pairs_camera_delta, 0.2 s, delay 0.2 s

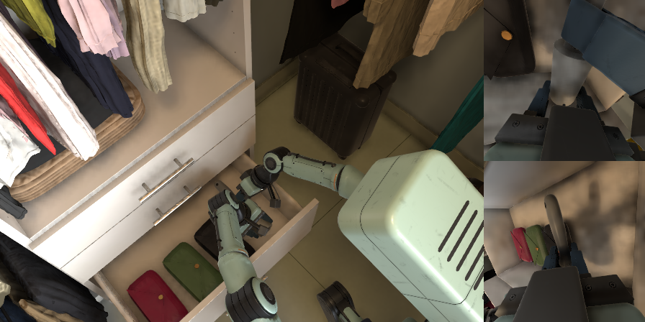R -10 125 1410, -50 57 65, 63 -28 72, 26. L 57 197 1374, 47 36 80, 67 -74 -6, 52. Camera 1804, -4 -46 -88

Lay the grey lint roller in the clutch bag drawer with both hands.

R: position x=-16 y=+12 z=+62 rotation rx=+2.4 ry=-0.5 rz=+3.1 grip=-4 | L: position x=-15 y=+11 z=+61 rotation rx=+2.8 ry=-2.9 rz=-0.2 grip=-4
